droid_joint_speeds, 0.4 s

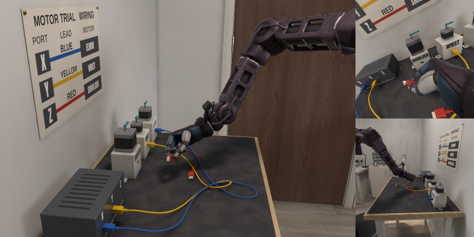R joints -31 88 -25 90 -69 -27 -116, 405 -498 86, 74 46 -49, 43 -88 -18, 0, tips 12 29 104, 14 47 105, 6 37 54, -8 34 48, -17 33 45. Torso joints 723. Base. Camera 845 221 497, -51 -79 -34, -84 54 1

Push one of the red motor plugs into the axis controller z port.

[0.23, -0.07, 0.06, 0.09, 0.67, 0.38, -0.07, 1.00, 0.000, 0.000, 0.000, 0.000, 0.000, 0.000, 0.000, 0.000, 0.000, 0.000, 0.000, 0.000, 0.000, 0.000, 0.000, 0.000, 0.000, 0.000, 0.000]
